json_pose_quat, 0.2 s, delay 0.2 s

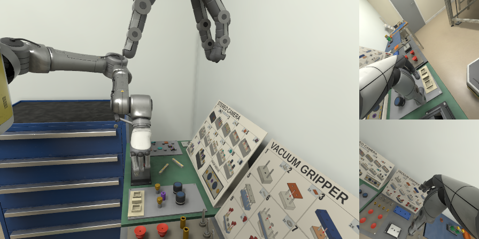R 570 -336 498, 0 0 -100, 100 0 0, 104, tips 9 -10 133, 25 112 135, 7 113 135, -11 113 131. L 515 11 85, 0 0 -100, 1 100 0, 13, tips 16 -29 122, 18 -70 124, 6 -47 80, -11 -44 71. Base. Camera 516 -672 509, 19 93 -32, 98 -19 4
{"right": {"position": [0.570, -0.336, 0.498], "rotation": [0.001, -0.707, -0.707, 0.001], "gripper": 0.104, "thumb": [0.009, -0.010, 0.133], "index": [0.025, 0.112, 0.135], "middle": [0.007, 0.113, 0.135], "ring": [-0.011, 0.113, 0.131]}, "left": {"position": [0.515, 0.011, 0.085], "rotation": [0.002, -0.004, -1.000, -0.002], "gripper": 0.013, "thumb": [0.016, -0.029, 0.122], "index": [0.018, -0.070, 0.124], "middle": [0.006, -0.047, 0.080], "ring": [-0.011, -0.044, 0.071]}, "base": [0.000, 0.000, 0.000]}

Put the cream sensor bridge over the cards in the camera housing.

{"right": {"position": [0.569, -0.336, 0.498]}, "left": {"position": [0.512, -0.027, 0.070], "rotation": [0.000, -0.018, -1.000, 0.000], "gripper": 0.004, "thumb": [0.016, -0.035, 0.121], "index": [0.018, -0.066, 0.123], "middle": [0.006, -0.047, 0.079], "ring": [-0.011, -0.043, 0.071]}}
